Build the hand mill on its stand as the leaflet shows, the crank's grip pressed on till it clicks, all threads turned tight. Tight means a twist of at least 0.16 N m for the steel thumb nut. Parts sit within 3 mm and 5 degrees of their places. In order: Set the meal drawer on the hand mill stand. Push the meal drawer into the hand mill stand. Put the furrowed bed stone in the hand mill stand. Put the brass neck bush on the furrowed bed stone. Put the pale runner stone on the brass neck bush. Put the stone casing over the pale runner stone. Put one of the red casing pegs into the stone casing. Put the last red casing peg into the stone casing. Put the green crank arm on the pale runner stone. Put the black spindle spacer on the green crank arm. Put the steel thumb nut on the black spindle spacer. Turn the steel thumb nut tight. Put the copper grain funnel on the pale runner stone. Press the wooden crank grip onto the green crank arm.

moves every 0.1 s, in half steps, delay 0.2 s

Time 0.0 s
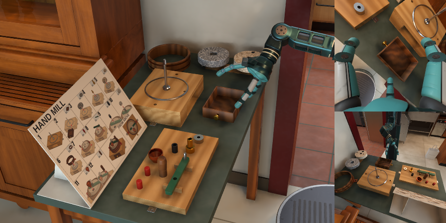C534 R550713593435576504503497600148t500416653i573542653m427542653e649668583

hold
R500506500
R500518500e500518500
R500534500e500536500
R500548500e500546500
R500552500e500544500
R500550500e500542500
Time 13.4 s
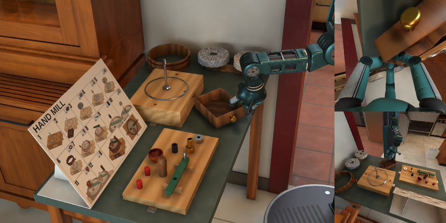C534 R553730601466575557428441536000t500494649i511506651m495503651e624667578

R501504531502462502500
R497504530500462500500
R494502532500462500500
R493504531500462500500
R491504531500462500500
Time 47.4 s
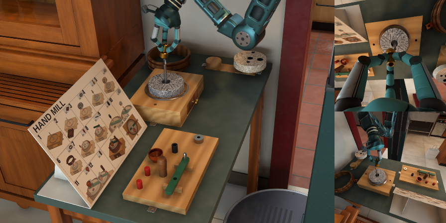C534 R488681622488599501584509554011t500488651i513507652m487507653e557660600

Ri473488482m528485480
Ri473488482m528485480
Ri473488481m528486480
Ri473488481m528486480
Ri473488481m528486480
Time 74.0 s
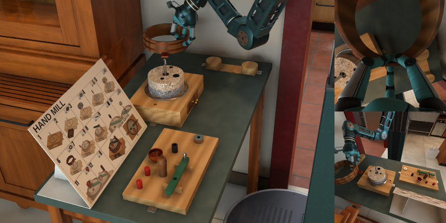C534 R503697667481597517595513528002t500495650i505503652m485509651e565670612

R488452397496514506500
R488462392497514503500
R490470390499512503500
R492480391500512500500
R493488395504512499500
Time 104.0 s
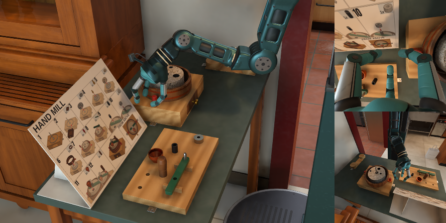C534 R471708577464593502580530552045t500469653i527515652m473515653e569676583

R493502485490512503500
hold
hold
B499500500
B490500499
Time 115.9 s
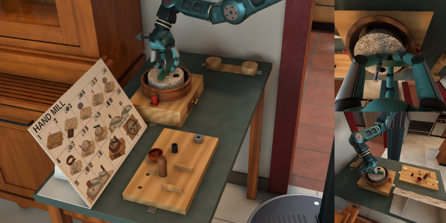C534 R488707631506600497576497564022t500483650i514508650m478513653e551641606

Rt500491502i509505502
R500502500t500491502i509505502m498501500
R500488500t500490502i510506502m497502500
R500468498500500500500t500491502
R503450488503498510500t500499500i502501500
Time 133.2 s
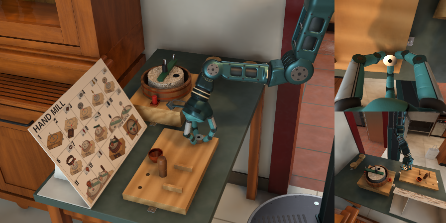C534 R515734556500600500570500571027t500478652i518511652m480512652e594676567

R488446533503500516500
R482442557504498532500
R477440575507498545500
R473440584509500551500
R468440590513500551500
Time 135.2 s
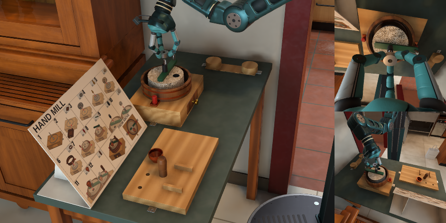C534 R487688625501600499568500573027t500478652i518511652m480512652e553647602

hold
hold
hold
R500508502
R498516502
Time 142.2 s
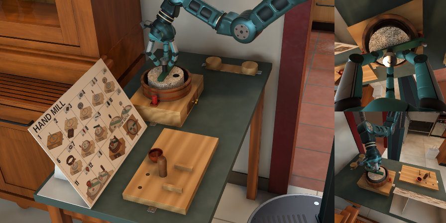C534 R487696624500600500589499546036t500472652i521512652m476514653e558654597

R498498502498388500500i501500501
R500500500498412500500t500505500i501501500m505497500
R500500498500456500500t500503499i496497498m505497498
R500500500500512500500t500511495i486492493m514492493
R500500502502564500500t500514494i481489491m518489490
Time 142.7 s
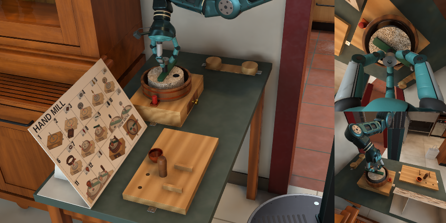C534 R487696624501600500519500598031t500476653i521512653m479512653e546636606

R500500502500598500500t500513494i483490492
R500498500500612500500t500514494i483490492m518489490
R500498500500616500500t500515493i482490491m520488489
R500498500502616502500t500517492i480488489m522487487
R500498500502616502500t500509496i488493494m513492494
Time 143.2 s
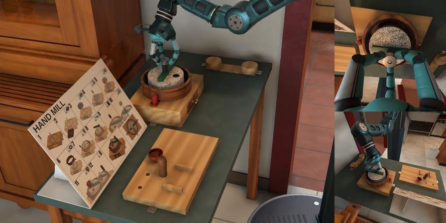C534 R487696625501600500577499564028t500477652i518510652m480511652e554648601

R500498498502618500500t500501500i499499500m501499500
R498498500500596500500t500499500i501500500m499500500
R498498500500552502500t500498500i501501500m499501500
Rt500498499i501501499m499501499
Rt500497500i502501499m499501499
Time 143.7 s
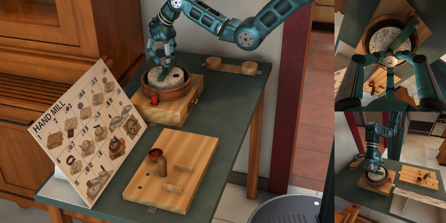C534 R487696625500600500597500475031t500476652i520511653m478513653e560658592

Rm498501499
hold
hold
R502502498t500499500i502501500
hold
hold
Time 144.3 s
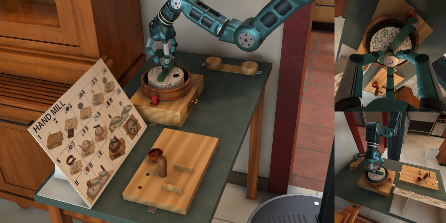C534 R487696625500600500596500473037t500473652i522513652m476514652e560658591

hold
hold
R502500500500492500500
R502500500500454498500
R502500500500412498500
R498500500500388500500
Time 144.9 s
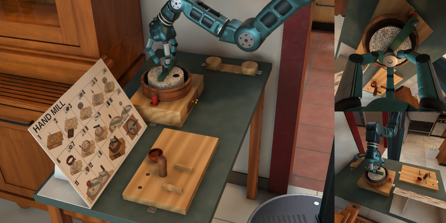C534 R487696624500600500598500478039t500473652i524514652m476514652e560659591

R498500502498384502500
R498498502498384502500
R498498502498384500500t500502500i499499500m502499500
R500500500500384500500t500504500i497498500m504498500
R498498500500392500500
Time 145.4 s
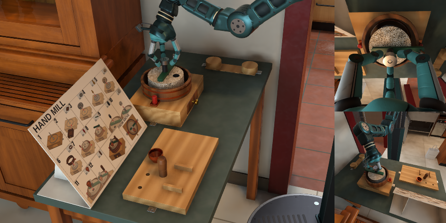C534 R487696624500600500571500570039t500473652i524514652m476514652e556651600

R498498498498432500500t500504500i497498500m504498500
R500498500498482500500t500499500i497498500m504498500
R502502502500542500500i497498501m500500499
R502502502502588500500t500501500i501500501m501500500
R502500498500612500500t500510497i493496497m509495496
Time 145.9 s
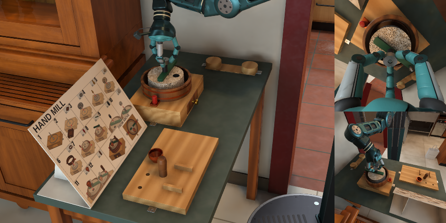C534 R487696625501600500529500596032t500474653i520511652m479512653e548638605

R500500496500616500500t500517494i484491491m519489491
R500500498502616500500t500521490i477487485m524486486
R500500500502616500500t500515493i483490490m518490490
R500500500500616502500t500504499i494497498m506497498
R500498500500608502500t500498500i501501501m499501500
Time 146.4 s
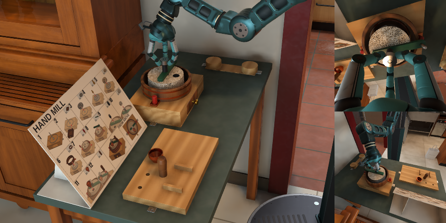C534 R488696624501600500597499525027t500477652i518511651m481511652e559655596

R498498500502568500500t500498500i502501500m498501500
R498500500502520500500t500497500i502501500m498501500
R500500500500458500500t500497500i502501500m498501500
R502502500500412498500i502501500m498501500
R500500500500388498500i503502500
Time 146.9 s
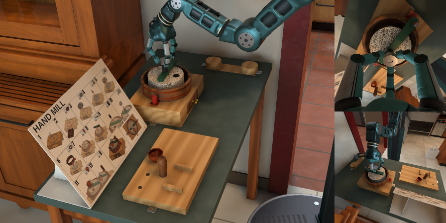C534 R487696624500600500598500478033t500474652i521512652m478512652e560658591

R500500500498384500500
R500500502498384502500
R498500502498384502500t500503500i497499500m502499500
R498500500498384500500t500505500i496498500m504498500
R498498500500390500500t500505500
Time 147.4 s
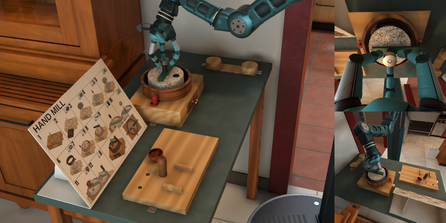C534 R488696624500600500572499570038t500472652i524514652m477513652e556651600

R500498498500430500500t500502500i496498500m504498500
R500498500500482500500t500500499i496498500m499500500
R500500502500542500500t500499500i498499500
R500500502500588500500t500508497i491495496m509495496
R502502498500612500500t500517494i484491491m520489490
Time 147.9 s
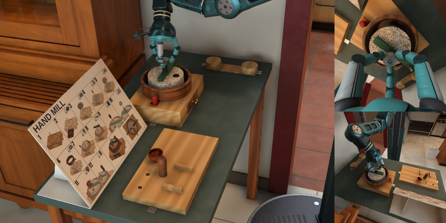C534 R487696624500600500522499598031t500475652i520511653m479512653e546636606

R502500498500618500500t500522490i478487486m526485485
R502500498500618500500
R500500498500616500500t500515493i484490491m518489490
R500500498502616500500t500505498i494497497m506496497
R500498498502608500500t500499500i501500500m499500500
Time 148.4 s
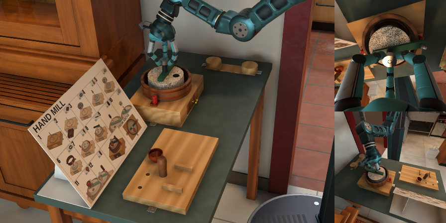C534 R487696625501600500594499534027t500478652i518510651m481511652e557653598

R498498498502568502500t500498500i501501500m499501500
R498500498500520502500t500498500i502501500m498501500
R500502498500458500500t500497500i501501500m498501500
R502502500500412498500t500497500i501501500m498501500
R500500502500388498500
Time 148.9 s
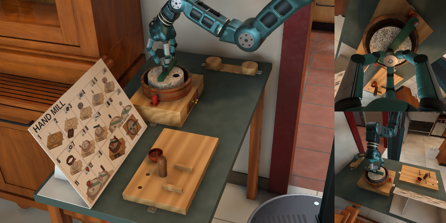C534 R487696624500600500598500478033t500475652i521512652m478512652e560659591

R500498502498384500500
R498500500498384500500i502501500
R498500500498384502500t500503500i498499500m502499500
R498498502500384502500t500505500i496498500m504498500
R500498502500392502500
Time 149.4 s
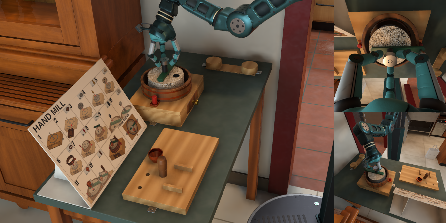C534 R487696624501600500564499577036t500473652i522513652m477513652e553647602

R500498498498430500500t500499500i496498500m504498500
R500500498498482498500t500501500i499500500m501500500
R500500500500542500500t500508497i490494496m509495496
R500500500502588500500t500516494i481489490m518490490
R502500498502612500500t500518492i478488487m523487487
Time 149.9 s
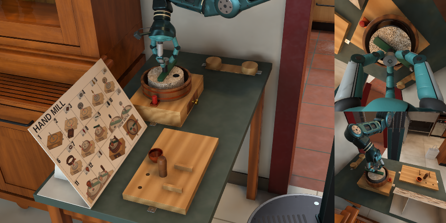C534 R487696624501600500522500597031t500475653i520511653m479512653e546636606

R502500498500616500500t500519491i477487486m524486486
R502500498500616500500
R500500498500616500500t500514493i483490490m518490490
R500500498502618500500t500505498i494496497m506496497
R500498498502610500500t500499500i501500500m499500500
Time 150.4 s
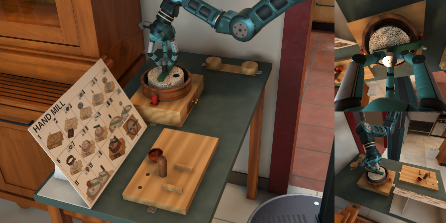C534 R487696625501600500594499535027t500478652i518510652m481511652e557653598

R498498498502570502500t500499500i501501500m499501500
R498500500502518500500t500498500i501501500m498501500
R500500500502458498500t500498500i501501500m498501500
R502500500500412500500t500497500i501501500m498501500
R500500502500390500500i502501499
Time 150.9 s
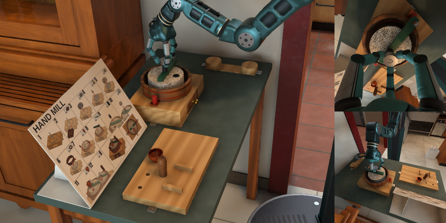C534 R487696624500600500598499479032t500475652i521512653m479512652e560658591

R500500502500384500500t500499500
R498500502500384500500i502501500
R498500502498384502500t500502500i498499500m502499500
R498498502498384502500t500504500i497498500m504498500
R500498500498392500500t500504500i496498500
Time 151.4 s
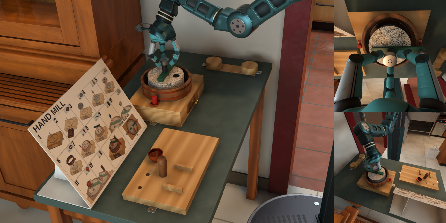C534 R487696624501600501571499570037t500473652i523513652m477513652e556651600

R500498498498432500500t500499500i496498500m504498500
R500500498500480500500t500499500i499499500m499500500
R500502500502542500500t500507497i492495496m509495496
R500500500502588500500t500515494i484491491m517490491
R502500498500612500500t500520491i477487486m525486485
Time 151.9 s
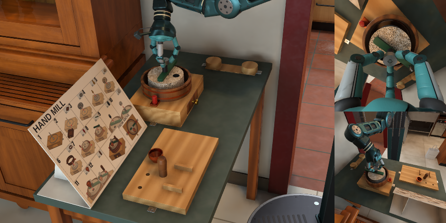C534 R487696625500600501529499596031t500475652i519511652m479512653e548639605

R502500498500616500500
R500498498500618500500
R500498498500618502500t500514494i484491491m518490490
R500498498502616502500t500505498i494497497m506496497
R500498498502608500500t500499500i501500500m499500500
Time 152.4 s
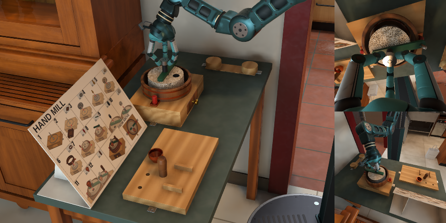C534 R487696624501600500597499524027t500477652i518510651m481511652e559655596

R498498500502570500500t500499500i501501500
Rt500498500i501501500m499501500
R500500500500504500500t500498500i501501500m499501500
R500500500
Ri500500499
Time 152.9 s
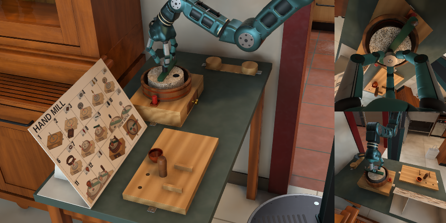C534 R487696624500600500596500473033t500475652i521512652m478512652e560659591

hold
R500500498500492500500t500501500
R502500500500454498500
R502500500500412498500
R500500502500390500500
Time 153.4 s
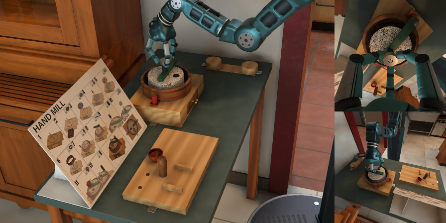C534 R487696624500600500598500478034t500474652i521512651m478513652e560659591

R500500502498384502500t500499500i501500501m499501500
R498500502498382502500
R498500500498384500500t500502500m502499500
R498500500500384500500t500504501i497498501m504498500
R498498500500392502500
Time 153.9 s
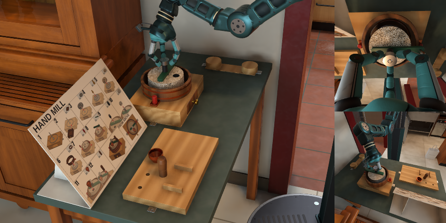C534 R487696624500600500571499570035t500474652i522513652m477513652e556651600

R500498500498430500500t500499500i496498500m504498500
R500498500498480500500t500502499i499499499m502499499
R500500500500544500500t500510496i490494495m511494495
R500502500502590500500t500516494i483490491m518490491
R502500500502612500500m518490491
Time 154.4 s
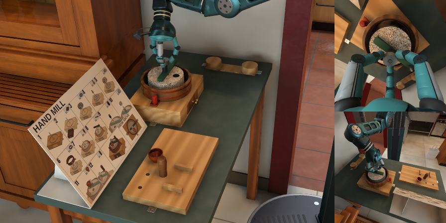C534 R487696624500600500522500598031t500476653i520512653m479512653e546635606

R502500500500616500500t500515493i483490491m519489490
R500500500500616500500t500517492i481489489m520488488
R500500498500616500500t500514494i485491492m517490491
R502498498502616500500t500504499i495497498m506497498
R500498498502608500500t500499500i501500500m499500500
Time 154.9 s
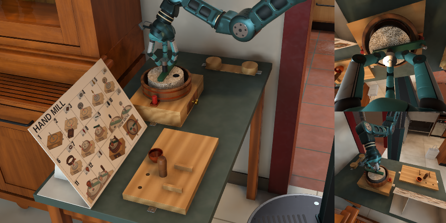C534 R487696624501600500594499535027t500478652i518511652m481511652e557653598

R500498500502568502500t500499500i501501500m499501500
R500500500500520502500t500498500i502501500m499501500
R500500500500460498500t500497500m499501500
R500502500500412498500t500497500i502501500m498501500
R500500500500388500500i502501500m497501500
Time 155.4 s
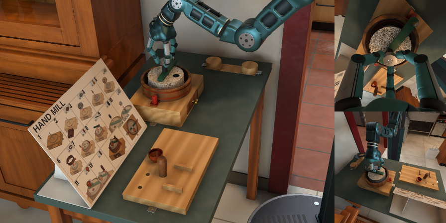C534 R487696624500600500598500478033t500475653i521512652m479512653e561659591

R500500500498384500500i502501500
R498498500498382500500i502501500
R498500500498382500500t500503500i498499501m503498500
R500500502498384500500t500506500i496498501m505497500
R500498502498392502500i496498500
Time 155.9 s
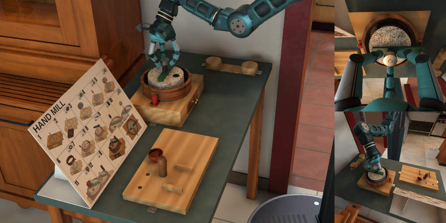C534 R487696624501600500571499570038t500473653i523513652m476514653e556651600

R500498500498432502500t500503500i495497500m505497500
R500500498500482500500t500503499i497498499m503498499
R500500500502542500500t500509496i489494495m512493494
R500500500502588500500t500517492i480489488m520488488
R500500500500612500500t500521490i475486485m526485484
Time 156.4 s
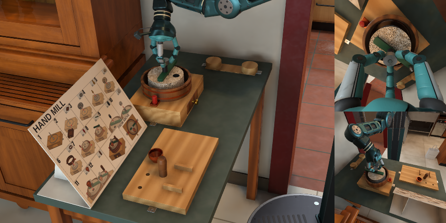C534 R487696624500600500522500597030t500476653i520511653m480512654e546636606

R500500500500616500500
R502498500500616500500
R502498500500616500500t500515493i482490490m519489489
R500498500502616500500t500505498i494496497m507496497
R500498498502608500500t500499500i501500500m499500500
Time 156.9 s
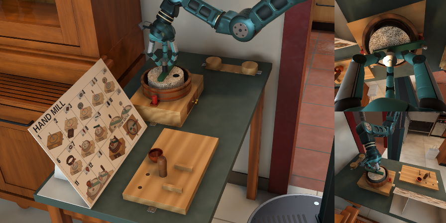C534 R487696624501600500594499534027t500478652i518511652m481511652e557653598

R500498498502570502500t500499500
R500498500500520502500t500498500i501501500m499501500
R500500500500458500500t500498500i501501500m498501500
R502502500500412498500t500496500i503501500m497502500
R500502500500388498500t500498500
